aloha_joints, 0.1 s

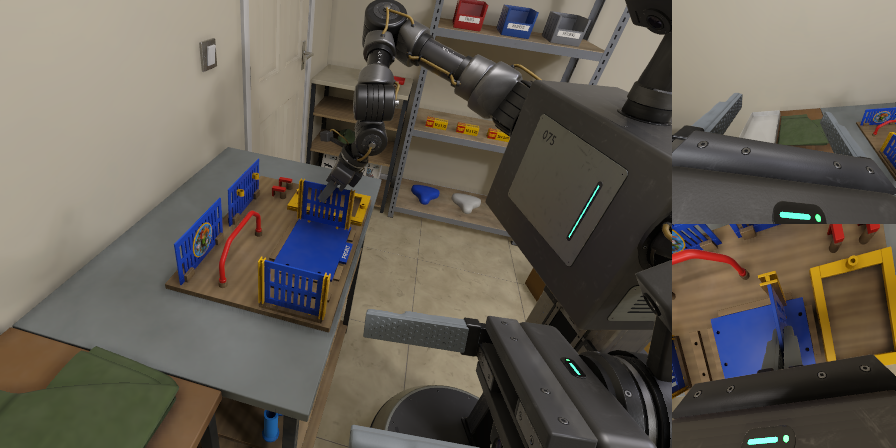R joints 113 42 -130 135 -68 -31 16, 471 -336 133, 43 -14 -89, -32 -95 -1, 3. L joints 16 82 12 142 -39 -31 -89, 509 376 448, 97 -24 -7, -25 -90 -36, 110. Torso joints 781. Base. Camera 569 507 653, -13 -80 -58, -99 9 11
[0.279, 1.440, 0.210, 2.472, -0.688, -0.541, -1.546, 1.00, 1.965, 0.742, -2.275, 2.351, -1.184, -0.533, 0.283, 0.03, 0.781, 0.000, 0.000, 0.000]

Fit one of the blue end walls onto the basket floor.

[0.274, 1.432, 0.220, 2.470, -0.696, -0.540, -1.549, 1.00, 1.929, 0.857, -2.248, 2.349, -1.197, -0.566, 0.174, 0.00, 0.781, 0.000, 0.000, 0.000]
